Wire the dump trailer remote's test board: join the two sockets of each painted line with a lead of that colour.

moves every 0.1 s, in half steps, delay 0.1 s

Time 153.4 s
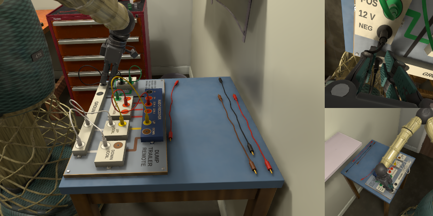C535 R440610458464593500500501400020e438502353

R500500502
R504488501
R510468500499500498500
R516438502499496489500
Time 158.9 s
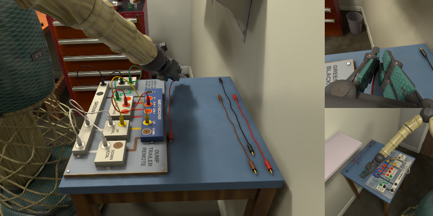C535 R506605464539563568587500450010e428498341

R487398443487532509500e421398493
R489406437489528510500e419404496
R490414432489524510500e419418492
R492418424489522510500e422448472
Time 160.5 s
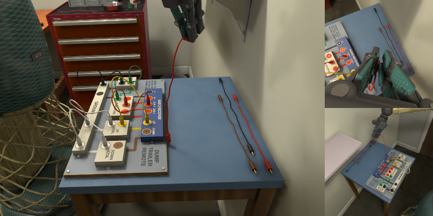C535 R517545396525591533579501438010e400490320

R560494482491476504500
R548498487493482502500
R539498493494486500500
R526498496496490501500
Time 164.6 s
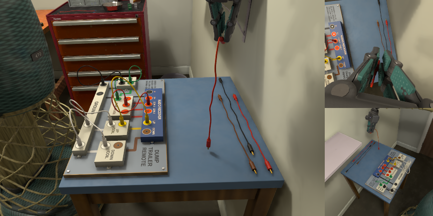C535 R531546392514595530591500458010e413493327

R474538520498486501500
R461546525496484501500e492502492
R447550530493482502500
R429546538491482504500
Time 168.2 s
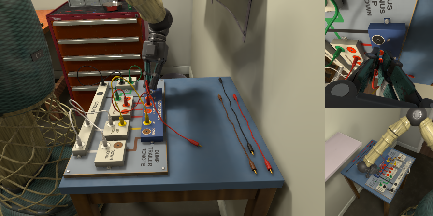C535 R483606437482581445595500469010e443484389

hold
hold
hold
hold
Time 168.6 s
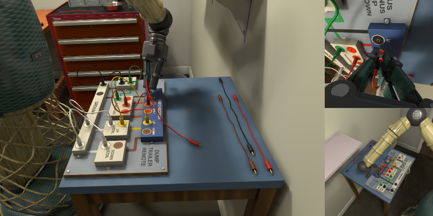C535 R483606437482581445595500469010e443484389

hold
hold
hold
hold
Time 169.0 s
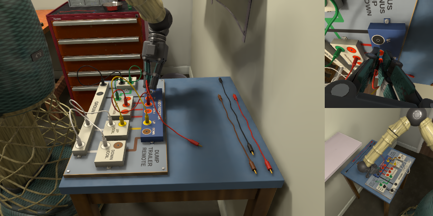C535 R483606437482581445595500469010e443484389

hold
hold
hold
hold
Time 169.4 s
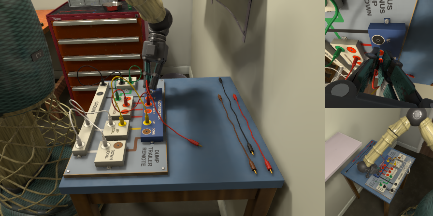C535 R483606437482581445595500469010e443484389

R500504500
R500510498
R500512498
R500512498
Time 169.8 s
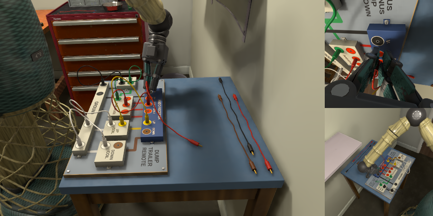C535 R483607437482581445595500469010e443485389

R500512500
R500512500
R500506500507500498500
R500500500520500493500
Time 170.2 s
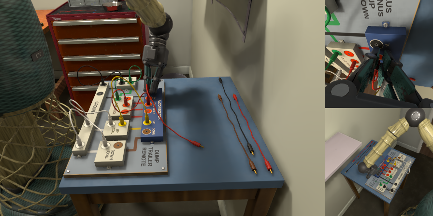C535 R483609437482582446595500469010e444486388

R500496500531498491500
R500494502535498490500
R501492504535500490500
R501492504533500490500
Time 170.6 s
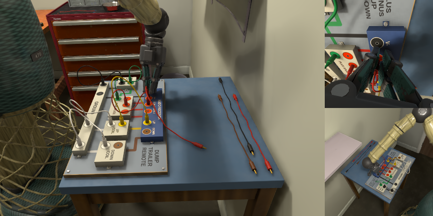C535 R483608436489593465595500470010e438486372

R501494504524500494500
R500500506507500498500
R502506507
R502510507500500500500
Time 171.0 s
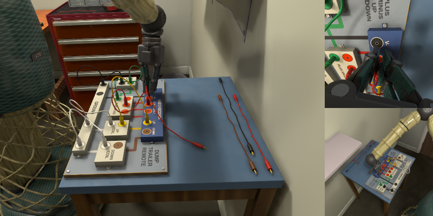C535 R483608436491595471595500470010e436486367

R501514504
R501518504
R501524504
R501500502502500500500
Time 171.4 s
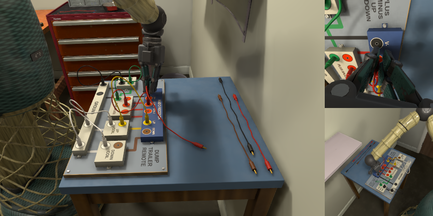C535 R483608436491595470595499470010e437486368

hold
R501500502506500500500
hold
hold
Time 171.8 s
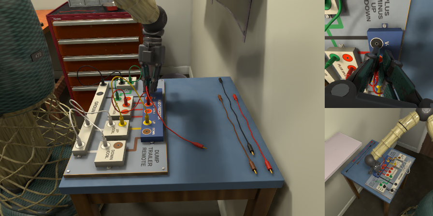C535 R483608436490595471595500470010e437486367

hold
R501508504505500497500
R501516504
R501522504
R501530502
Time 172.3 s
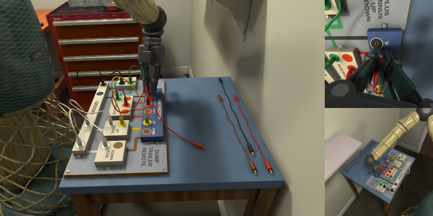C535 R483608436491595470595499469010e437486368

R501536502
R501542502
hold
R502502499500500500500
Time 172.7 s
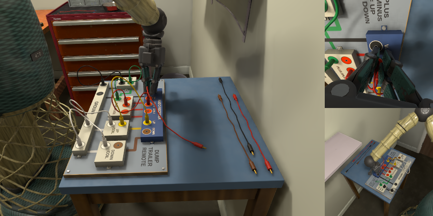C535 R483610437490595469595500469010e438487369

hold
hold
hold
hold
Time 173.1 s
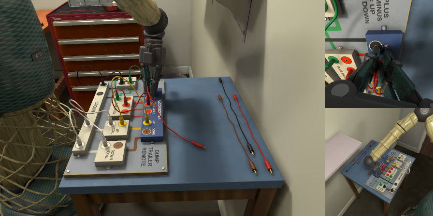C535 R483610437490594469595500469010e438487370

R500500500500500500500
hold
hold
hold
R500500500500500500510
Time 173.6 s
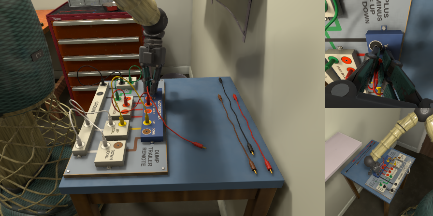C535 R483610437490595469595500469010e438487369

hold
hold
hold
R500496502
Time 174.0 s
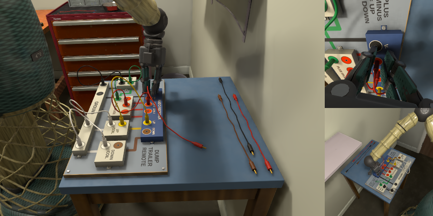C535 R483610437490595469595500469020e438487369

R503478505502502499500
R506454508505508495500
R507426504514522493500
R508408494523536489500
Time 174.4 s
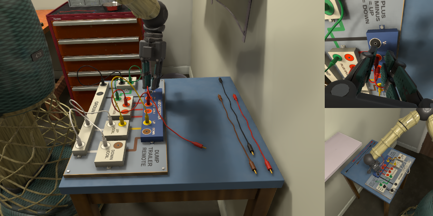C535 R484600438491596474592499462020e434483365

R509410480531546485500
R510422467532550479500
R514440458531552477500
R517458449530552472516
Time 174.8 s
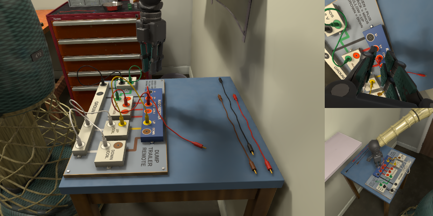C535 R487583432501600499572498431020e417477346

R522478437526552469500
R527492433525552467500
R532506430518550467500
R534516430514548468500
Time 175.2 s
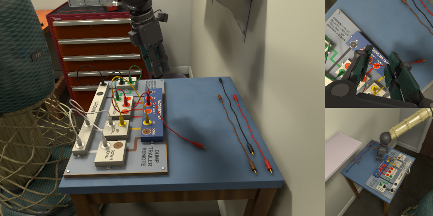C535 R492581417527596511540499409036e401475332

R535522433510544469500
R534526436505540472500
R534526445502536476500
R533526449501534478500
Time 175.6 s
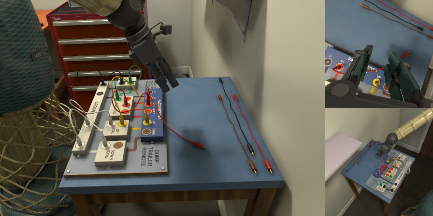C535 R500586403548587505511500401036e396471333

R535528449499534477500
R536532447497536479500
R540538446495540478500
R545544443494544476500
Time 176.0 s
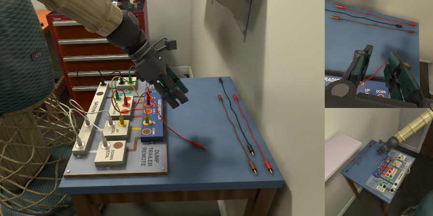C535 R507593392561579490483500401036e401475333

R545554443490546473500
R543564445486546472500
R535564457486540474500
R526558471487532478500
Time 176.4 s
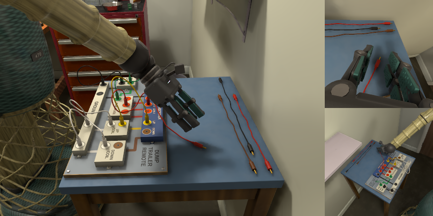C535 R516606380567565464453500412036e416488334

R512544484489522485500
R506530491492514490500
R502514499
R500506500
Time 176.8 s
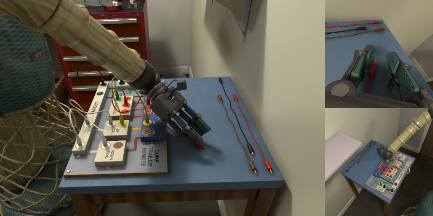C535 R518613377567558453443500418036e424496338

hold
hold
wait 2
R501502502500500500489
R501506504
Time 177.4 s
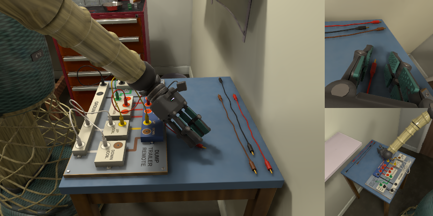C535 R518613378567557453443500418034e425496338

R502508507
R502510507501500502500
R501510504
R500510502
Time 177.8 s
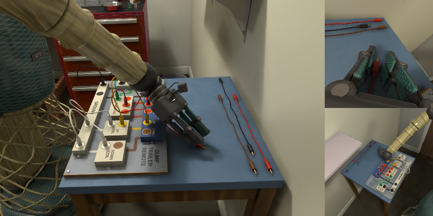C535 R518615379566558453443500418025e426497339

R500510500
R500510500
R500510500
R500500500
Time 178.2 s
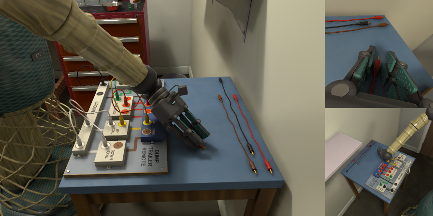C535 R518617379567558453443500418025e427498339

hold
hold
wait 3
R500500500500500500475
hold
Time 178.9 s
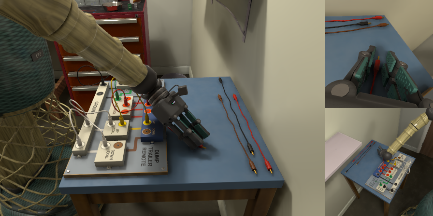C535 R518617379566558453443500418025e427498338

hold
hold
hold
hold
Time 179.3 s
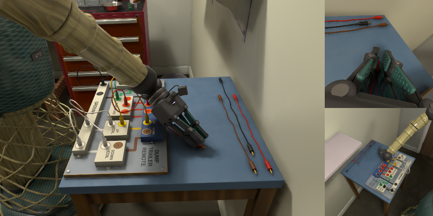C535 R518617379566558453443500418010e427498338

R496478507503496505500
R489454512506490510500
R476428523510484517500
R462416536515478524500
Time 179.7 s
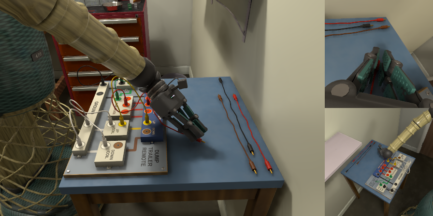C535 R516608381565565460448499414011e419491336

R451416548515474531500
R443422556515472532500
R439430561513472532500
R437438563511472532500
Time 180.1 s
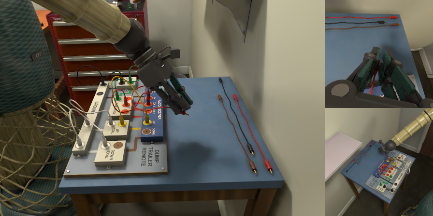C535 R504591393555581480467499406010e403476334

R435446564510470533500
R434452568508470535500
R431456571505470536500
R430462575505468538500
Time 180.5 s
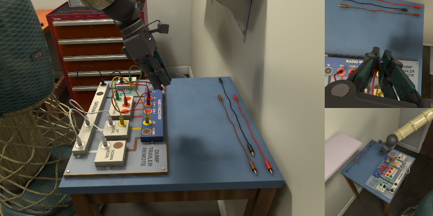C535 R490581407536593495488499401010e395470333

R429470577502464542500
R430480575499462545500
R434498574496462549500
R441518570491462551500
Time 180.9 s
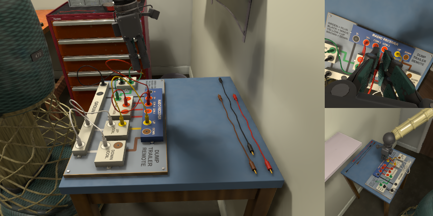C535 R475576423506600500516499401010e402472336

R453542558487462552500
R463560549483462551500
R474578537481464551500
R485588527478466546500
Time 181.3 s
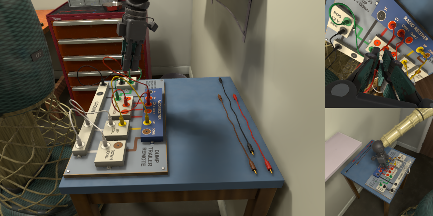C535 R467588433471594485543499410010e424480352

R494586515478472538500
R502572507483480529500
R504552501487488517500
R505534497494494509500
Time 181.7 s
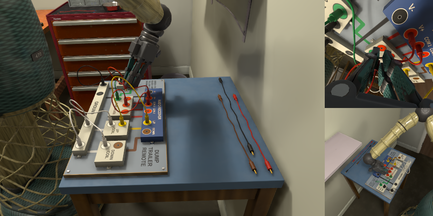C535 R467603435453582468557500418010e440492367

R502514499497496503500
R500504500
hold
hold
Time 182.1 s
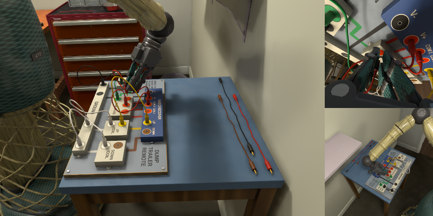C535 R467606435453581466558500419010e442493368

R500504500
R500510500
R500514500
R500516500
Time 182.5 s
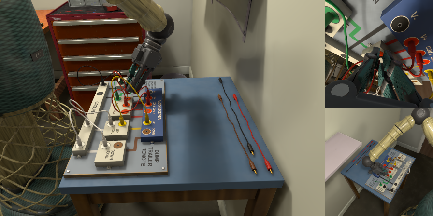C535 R467607435453581466558500419010e442495368

R500516500
R500518500
R502522500
R502522500
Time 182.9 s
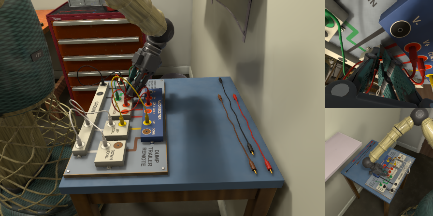C535 R467611435452581465558500419010e444497369

R502524500
R502532500
R502534500
hold
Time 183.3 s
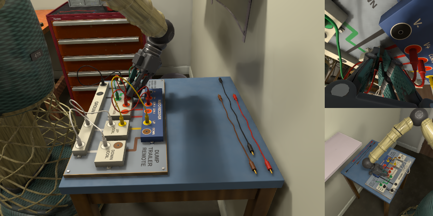C535 R467611435452580464559500419010e445497370

hold
R502532500
R502520500
R502508500
R502506500
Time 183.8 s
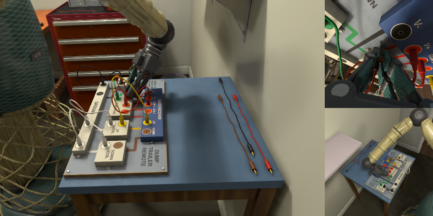C535 R467611435452580465559500419010e444497370

hold
hold
R501510502500500498500
R501516502498500501500
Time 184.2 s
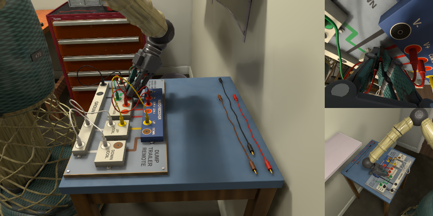C535 R467611435452580465559499419010e444497370

R502520500500502500500
R500522500506502491500
R500522498511502490500
R502526499508502500500
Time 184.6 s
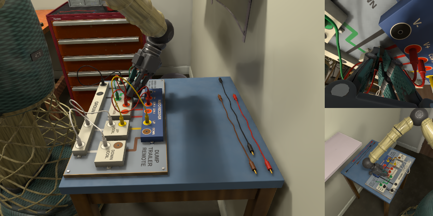C535 R467611435454582467558500419010e443496368

R502526500501502504500
R501528502493500496500
R500526502492500492500
R502526500499502496500
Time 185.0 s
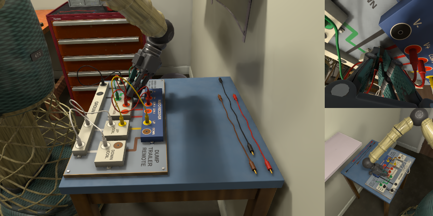C535 R467611435454581463559497419010e444496371

R502526499506504501500
hold
hold
hold
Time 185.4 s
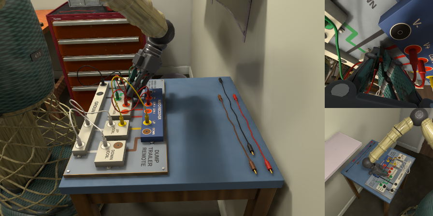C535 R467611435452581465558500419010e444497369

R502500500
R502498500503502497510
hold
R502498500500500498500
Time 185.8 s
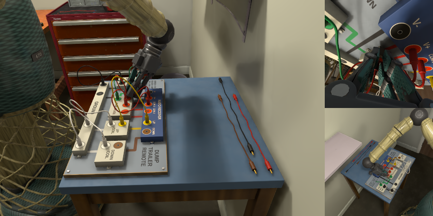C535 R467611435453581466558500419021e444497369

R500500500
hold
hold
R498498500510500486500
R498498500519500474500
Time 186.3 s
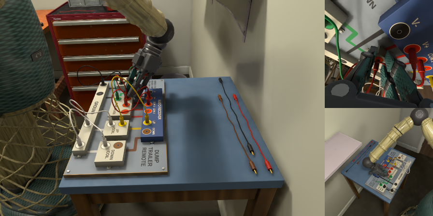C535 R467611435454582467558500419020e442495367

R497494497522500468500
R497496497522500468500
R498496500522500470500
R496496499521500472500
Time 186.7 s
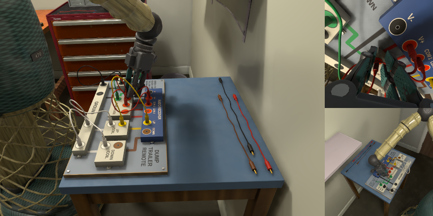C535 R467610434475595481558499419020e433490354

R496498499515500483500
hold
hold
R502500500500500500490
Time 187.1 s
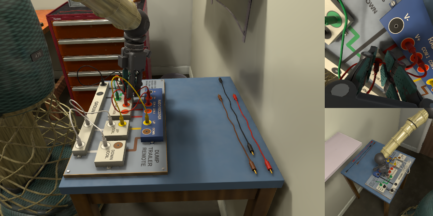C535 R466610434485598489558500419020e429489350

R500500500500500500490
R498500500500500500491
R498500501500500500495
R498500500500500500495
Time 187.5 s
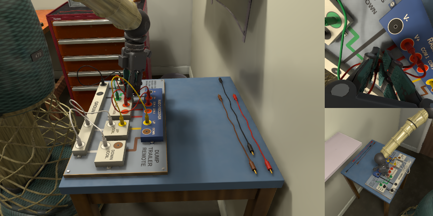C535 R466609434485598489558500419011e429489349

R498500500500500502495
hold
hold
R500504502498500501500
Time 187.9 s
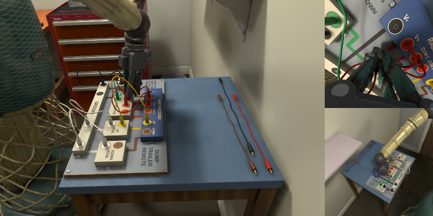C535 R466609434485598489558500419010e429489349

R500510502495500505500
R500514500500500502500
R496514499506500493500
R497514497510500492500
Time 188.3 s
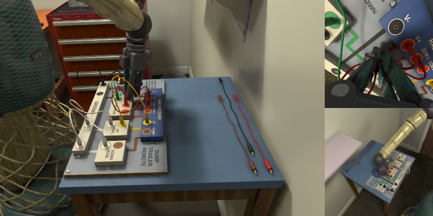C535 R466610434484598487558499419010e429489350

R500520498507502504500
R500522500500502506500
R497520503493500496500
R497518503494500490500
